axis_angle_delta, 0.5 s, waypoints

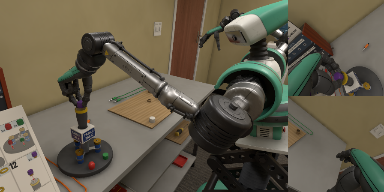R 395 -376 301, 0 0 -100, 100 0 0, 96, tips 15 -12 123, 21 106 124, 4 106 125, -13 107 122, -28 104 102. L 492 542 224, 0 -1 -100, -100 -5 0, 13, tips 15 -33 124, 25 -61 125, 5 -62 125, -10 -43 56, -22 -42 51. Base. Camera 21 890 496, 51 -76 -40, -82 -57 4

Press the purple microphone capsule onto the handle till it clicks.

right position: 0.0 0.0 -0.1
left position: 0.0 0.0 0.3; rotation: 0.07 0.98 0.19 0.1; gripper: 2.1; thumb: 0.0 0.4 0.0; index: 0.0 -0.5 0.0; middle: 0.0 -0.5 0.0; ring: 0.0 0.0 0.0; little: 0.0 0.0 0.1
base: 0.0 0.0 0.0
